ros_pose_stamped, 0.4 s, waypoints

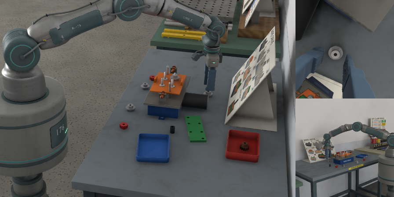R 653 414 53, -3 7 -100, -31 95 8, 46. Base. Camera 867 -1450 941, -22 86 -46, 97 25 2
pose: {position: {x: 0.6529, y: 0.4144, z: 0.0527}, orientation: {x: 0.156, y: -0.987, z: -0.038, w: 0.009}}
gripper: {position: 0.0455}
base: {forward: 0.0000, left: 0.0000, turn_left: 0.000}

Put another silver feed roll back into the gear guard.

pose: {position: {x: 0.6539, y: 0.4113, z: 0.0127}, orientation: {x: 0.151, y: -0.988, z: -0.035, w: 0.005}}
base: {forward: 0.0000, left: -0.0002, turn_left: 0.000}
